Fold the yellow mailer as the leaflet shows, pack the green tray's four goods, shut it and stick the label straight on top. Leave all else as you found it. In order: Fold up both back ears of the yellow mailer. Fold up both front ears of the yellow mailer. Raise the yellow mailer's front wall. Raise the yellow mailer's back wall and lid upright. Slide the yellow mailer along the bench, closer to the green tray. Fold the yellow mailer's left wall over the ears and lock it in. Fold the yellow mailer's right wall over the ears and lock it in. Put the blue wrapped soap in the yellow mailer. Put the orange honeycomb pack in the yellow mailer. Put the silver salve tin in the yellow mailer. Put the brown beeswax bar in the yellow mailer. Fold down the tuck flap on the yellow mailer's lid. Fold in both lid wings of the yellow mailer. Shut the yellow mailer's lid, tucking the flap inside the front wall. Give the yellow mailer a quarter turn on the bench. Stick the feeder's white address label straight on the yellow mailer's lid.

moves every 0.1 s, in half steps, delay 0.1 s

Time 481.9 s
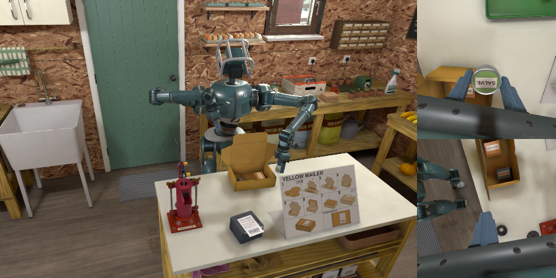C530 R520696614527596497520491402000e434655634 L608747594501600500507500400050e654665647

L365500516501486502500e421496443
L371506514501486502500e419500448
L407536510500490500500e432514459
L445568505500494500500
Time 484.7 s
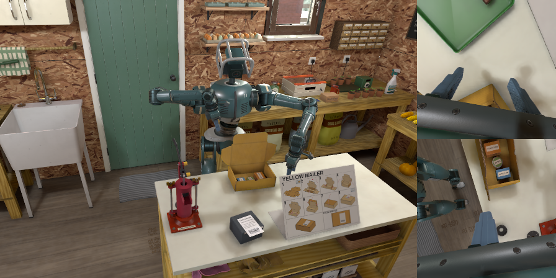C530 R520696614527596497520491402000e434655634 L628749584500600500441500419082e657670649

L622510469500554500500e502524499
L618514470500552500500e493530491
L597534474500544500500e484538482
L569554480498532499500e479542477
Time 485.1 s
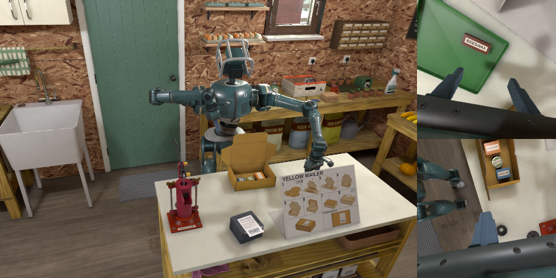C530 R520696614527596497520491402000e434655634 L655752577500600500415500447082e658676649

L537542490498518499500e485528485
Le496512495
L499500498
hold
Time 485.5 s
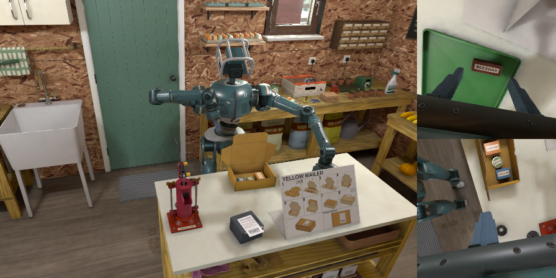C530 R520696614527596497520491402000e434655634 L664759575500600500408500461082e655682646

L499504498
L501532498
L503560495
L503562495
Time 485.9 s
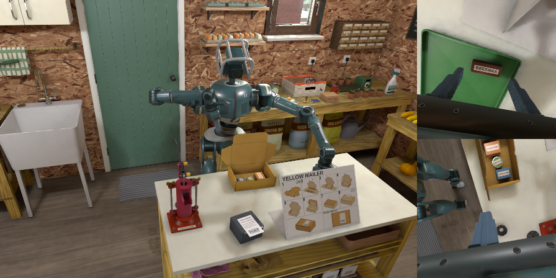C530 R520696614527596497520491402000e434655634 L664762575500600500408500461082e654684646

L501542498
L500520500
hold
hold
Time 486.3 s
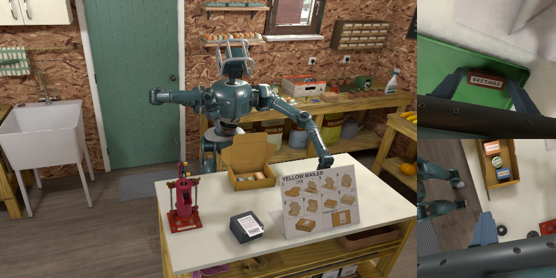C530 R520696614527596497520491402000e434655634 L665771574500600500408500461082e651690643

L500500500500498500495
hold
hold
L500500500500500500495
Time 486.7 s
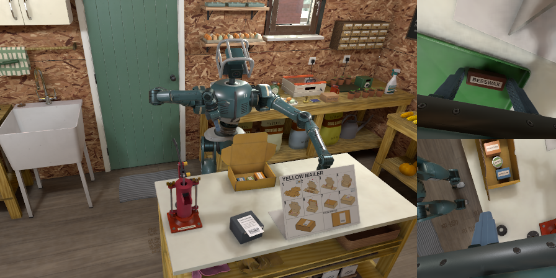C530 R520696614527596497520491402000e434655634 L665771574500600500408500460077e651690643

hold
L500500500500500500495
hold
L500500500500500500495
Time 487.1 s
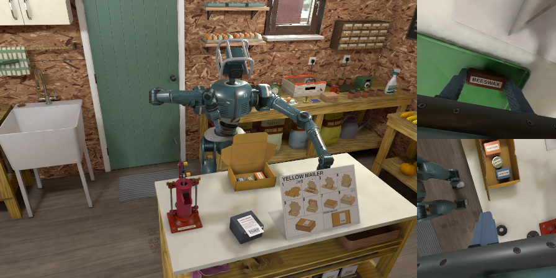C530 R520696614527596497520491402000e434655634 L665771574500600500408500460067e651690643

hold
L500500500500500500495
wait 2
L500468500
L498436501500502500505
L485410504e527438515
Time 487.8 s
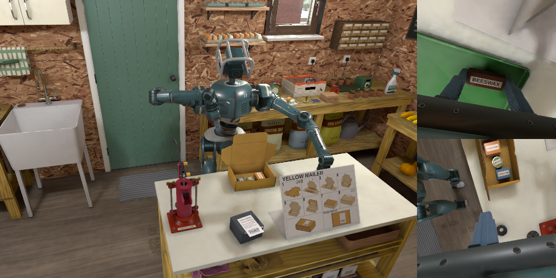C530 R520696614527596497520491402000e434655634 L665769574500600500408500460066e652689644

L463410510502502499500
L425432515502506499500
L390462521502508499500
L372478524500510500500e504470507
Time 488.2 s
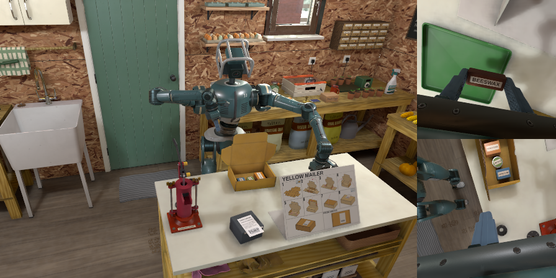C530 R520696614527596497520491402000e434655634 L656752576500600500407500462066e657677648

L368482527500510500500e492470494
L364488527501510502500e484476486
L364490527502510501500e474486476
L366494526502510501500e466488470
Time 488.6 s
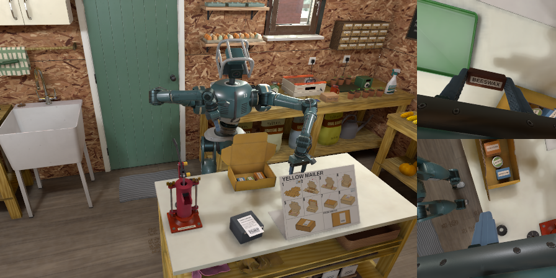C530 R520696614527596497520491402000e434655634 L628748582501600499405500469066e656671648

L366498526500510500500e456488463
L363500525500510500500e449490460
L372506524500510500500e445496460
L407536518
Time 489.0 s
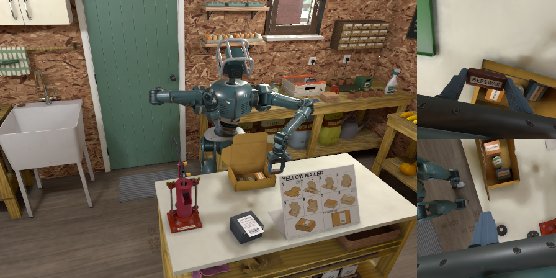C530 R520696614527596497520491402000e434655634 L600747587501600500403500476066e647668640

L450570508501504502500
L482596503
L498600499e484554486
L502580499e488538493
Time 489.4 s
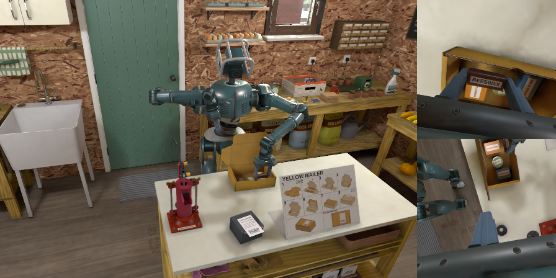C530 R520696614527596497520491402000e434655634 L586760590500600501402500480066e639675634

L502552499498500499510
L500524500498500499507
L500508500
hold
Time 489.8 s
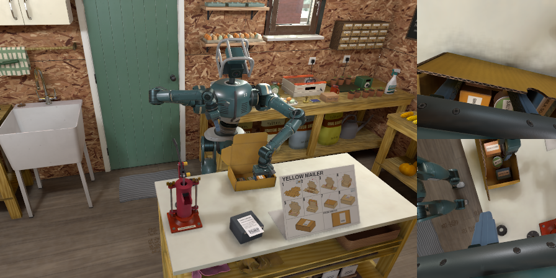C530 R520696614527596497520491402000e433655634 L586772590500600500402500480075e636681633

hold
hold
L500442500
L501388502500498500500
L509372508501486502500e529428521
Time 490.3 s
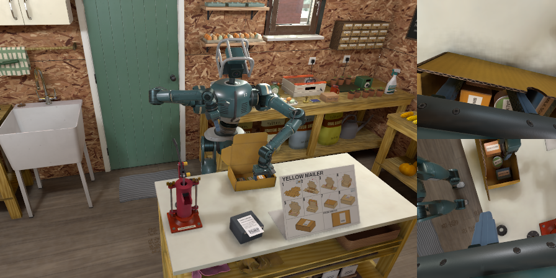C530 R520696614527596497520491402000e433655634 L586768590500600500402500480073e637679633

L520390517504470505500e535436529
L532406524502452508500
L542416530503440510500
L547426532503434510500
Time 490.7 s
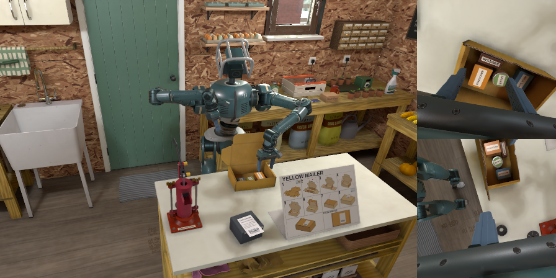C530 R520696614527596497520491402000e434655634 L590744593497600500408497460073e646666640

L544426531503432510500e553466560
L543430533505434511500e547468561
L540432538505434511495
L538442552505434511500
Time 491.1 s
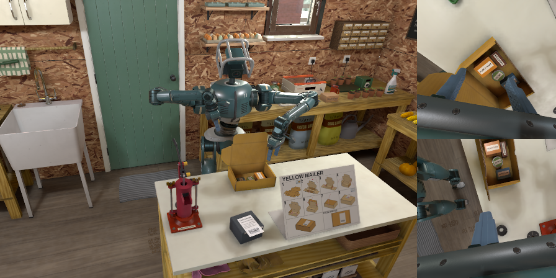C530 R520696614527596497520491402000e434655634 L600728600489599499439492421073e657659652

L532454562507438510494
L527464573510440512500
L521470581510440514494e544506587
L520474586510440514500e539512593
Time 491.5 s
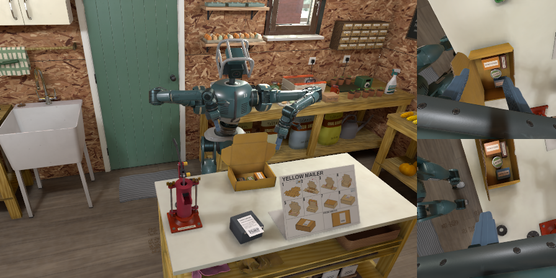C530 R520696614527596497520491402000e434655634 L607717612482598497482494402062e668658669

L519478580510444514500
L510486551507464509500
hold
hold
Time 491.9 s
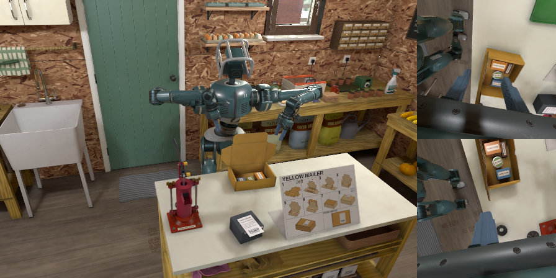C530 R520696614527596497520491402000e434655634 L611712628474596494520499402056e675662686

hold
hold
hold
R542502515502500501500 L491536496496500522495
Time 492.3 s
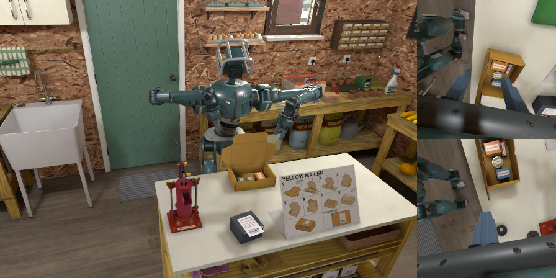C530 R520696614527596497520491402000e434655634 L611712628475597495520500402056e675662686

R582502531504500501500 L480572495491500542480
R602502537507500502500 L482590495493500540500
R600502536506500500500e591462455 L482584497495500524479
R597504535506500500500e597462462 L484554496
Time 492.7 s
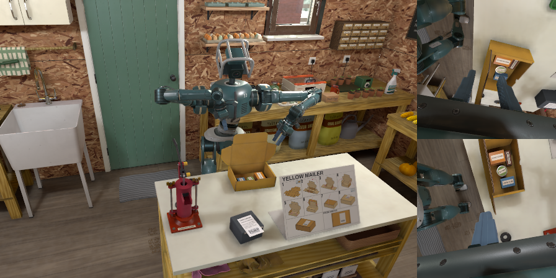C530 R534696619526597500520494402000e445650626 L608724627455589491520501402036e678670691

R598504536506500500500e601468467 L492520500499500502485
R600508536506500500500e602478471
R596514531e598484478 L502500501500500500485
R587534521502500499500e593496482
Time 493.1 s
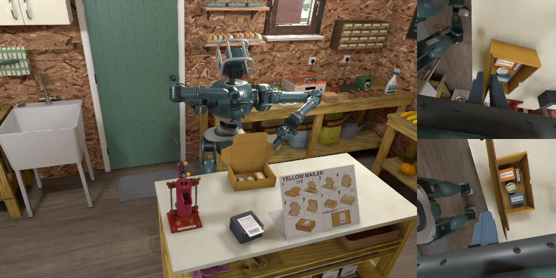C530 R555697626525597504520499402000e467643618 L605731627451587490520500402012e678672691

R575550514502500499500
R545536506
R515514502 L500500500500500500500
hold
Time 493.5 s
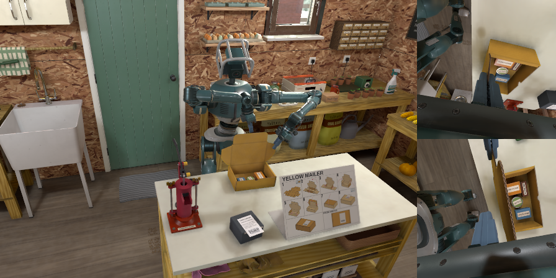C530 R571705629525597506520500402000e483644615 L606731627451587490520500402002e678672691

R498500499
hold
hold
hold
R499498498
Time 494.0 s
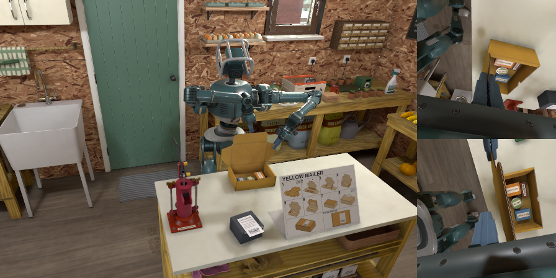C530 R571705629525597505520500402000e483644615 L606731627451587490520500402002e678672691

hold
hold
hold
R505500476
R510502449
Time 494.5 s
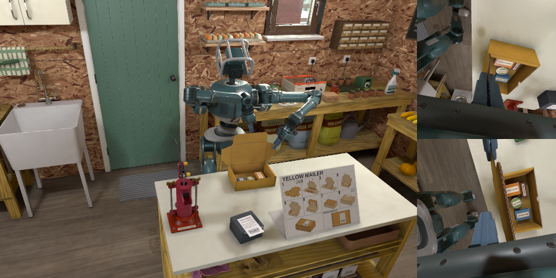C530 R571705629525597505520500402000e483644615 L606731627451587490520500402002e678672691

R513512436
R513522436
R512540440
R512560447
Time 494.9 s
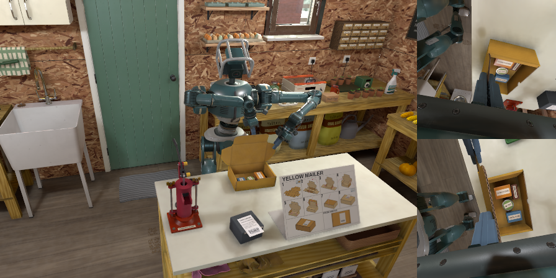C530 R573706618525597506521501402000e484648613 L606731627451587491521501402002e678672691

R507572460
R505572474
R499564496e504522493
R494560516e501514496
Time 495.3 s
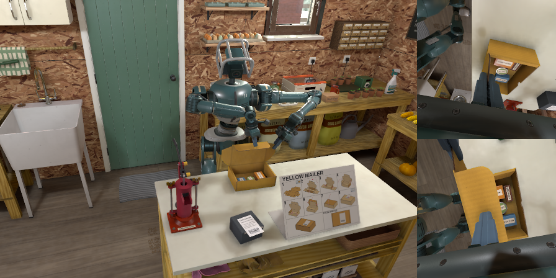C530 R575718609525596506521501402000e487656610 L606731627451587491521502402002e678672690

R492548531e499508498
R492534536e500502500
R493518527
R498504509
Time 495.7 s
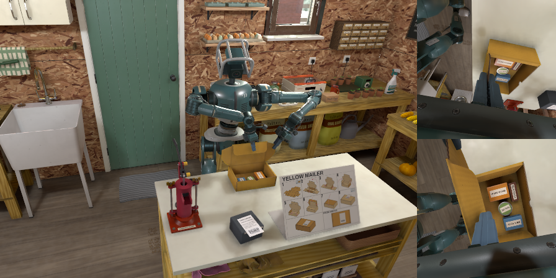C530 R574727614526597505520500402000e487657609 L606731627451587491520500402002e678672691

R505480474
R508454450500500500510
R498432463499500498506
R477428492501500496508
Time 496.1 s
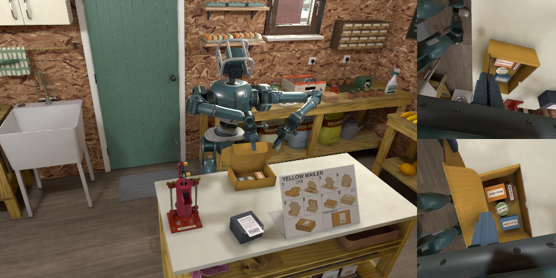C530 R574723609525597505520500402003e487657610 L606731627451587490520500402002e678672691

R441452504502500491500
R409480503503500489518
R394496501504500486500
R395498503504500484509e373526534
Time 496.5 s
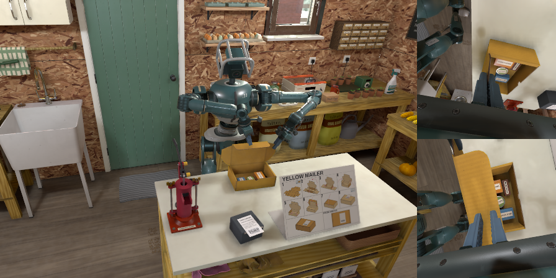C530 R563713609531595506520499402019e472654612 L606731627451587490520500402002e678672691

R395498503504500484500e375526548
R395498503504498486508
R399500502504498486500
R405504502504500486500
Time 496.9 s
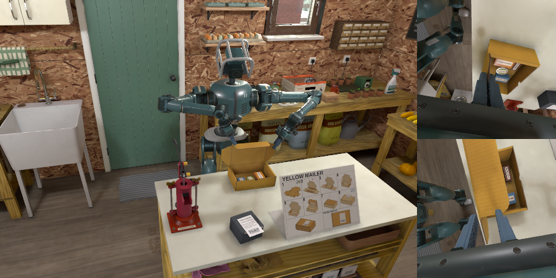C530 R541712610542591508520500402036e445661622 L606731627451587490520500402002e678672691

R432528503504500491500
R466554504501500496494
R497582503501500498500
R516590504e512524484
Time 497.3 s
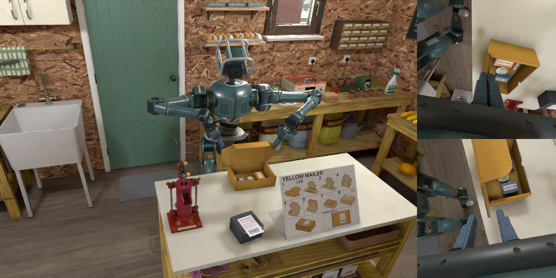C530 R526718611549587510521500402036e430669633 L606731627451587490520500402002e678672691

R516560504
R507522502
hold
R498500501498500501470
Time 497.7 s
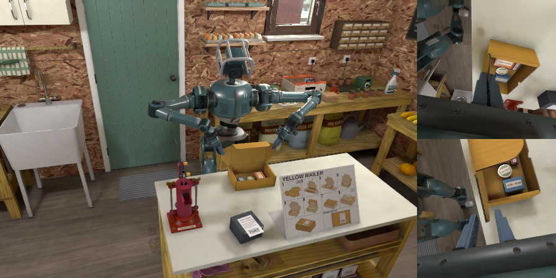C530 R528730611549586511521500402030e432673631 L606731627451587490520500402002e678672691

hold
hold
hold
hold
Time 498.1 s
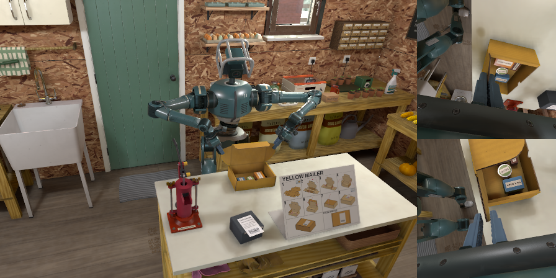C530 R528730611549587510521500402011e431673631 L606731627451587490520500402002e678672691

hold
R500500500500500500500
hold
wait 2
R507500488498470501500 L499500488500530500500
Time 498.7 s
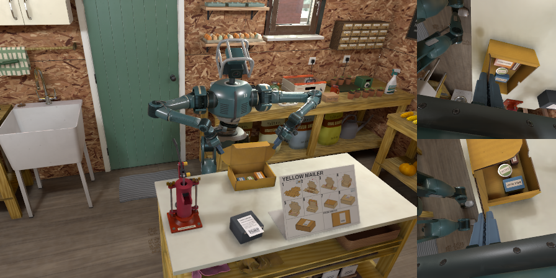C530 R528730611549587511520500402002e432673631 L606731627451587490520500402002e678672691

R514500475498438501500 L500498477500562500500e483478428
R518500470498424501500 L497498470502574499500e473474406
R521502473498424501500 L493498469502576499500e469480405
R523502479496424501500 L488498472500576500500e459490399
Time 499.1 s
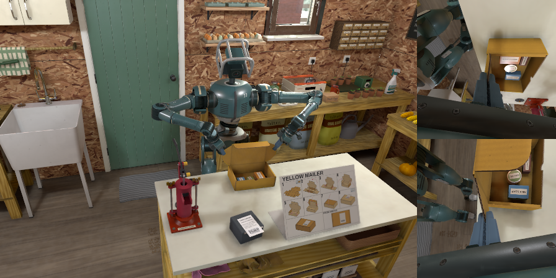C530 R530730607542586528554501416002e439674624 L606731623450587507485500401002e675669680

R526502480496424499500 L484498473500578500500e453490403
R529502483496424501500 L481498476500576500500e446492407
R530502487496424501500 L477500479500576500500e442496413
R531502493496424499500 L474500482500576500500e440498421
